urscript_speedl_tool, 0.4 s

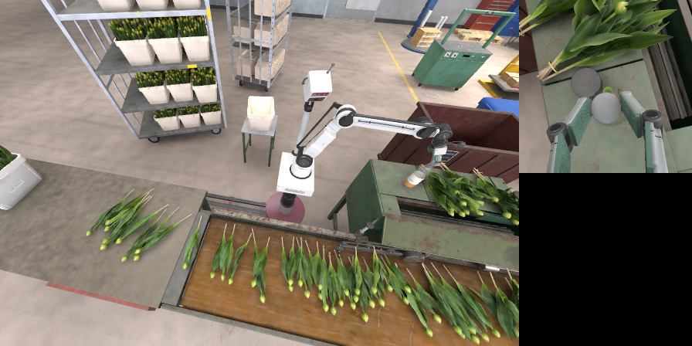R 1152 889 767, 48 87 -14, -28 0 -96, 35. Base. Camera 1149, 2 80 59, 100 -2 0

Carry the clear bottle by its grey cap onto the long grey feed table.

speedl(in_tool([0.025, -0.001, -0.044, 0.00, 0.00, 0.00]), a=5)
rq_move(224)
set_base([0.000, 0.000, 0.000])
